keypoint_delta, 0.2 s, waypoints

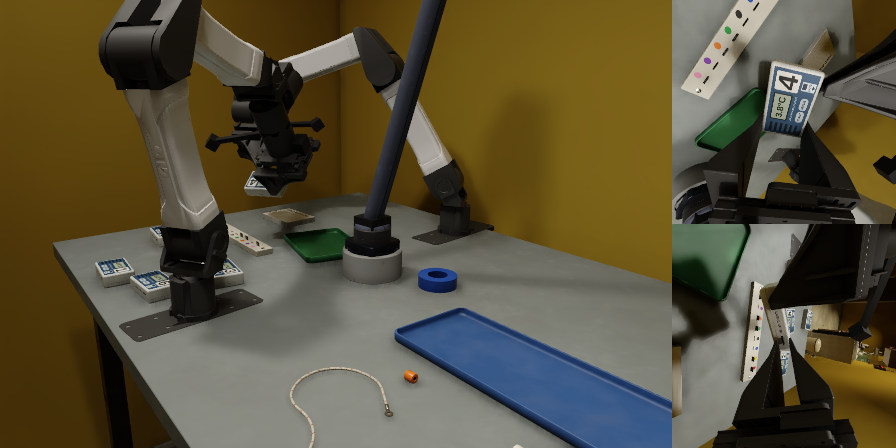R -150 202 1139, -30 58 -76, -23 -82 -53, 14. L -118 220 1086, 22 82 52, 30 -57 77, 50. Camera 346, 0 27 96, 100 1 0

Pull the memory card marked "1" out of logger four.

R499500500499501501499501501 L499499500494506494499494510
